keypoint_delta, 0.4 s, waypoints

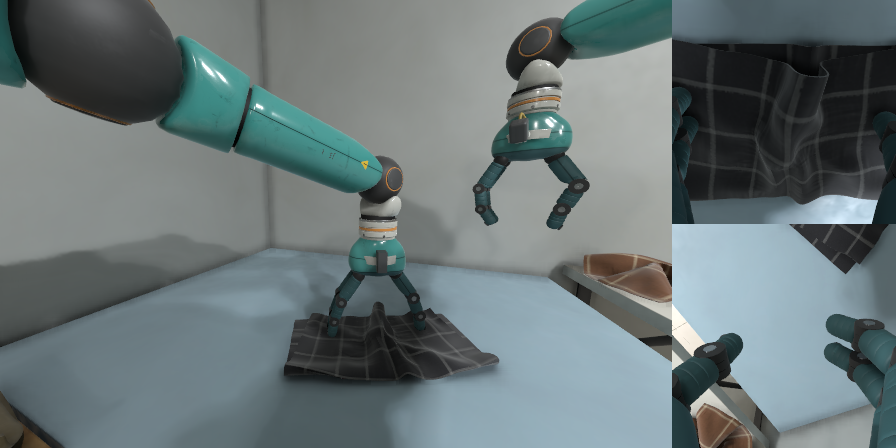R 288 38 348, 1 100 0, -70 1 71, 59, tips 0 -39 146, 12 38 147, -12 38 147. L 66 216 349, 0 100 0, 100 0 2, 126, tips 0 75 145, 12 -73 147, -12 -73 147. Base. Head -5 8. Camera 196, 0 14 99, 100 0 0

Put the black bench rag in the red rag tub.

R500500500503500496496500503t500499500i500500500m500500500 L498486499498499499507502500t500500501i500499500m500499499 B500500500
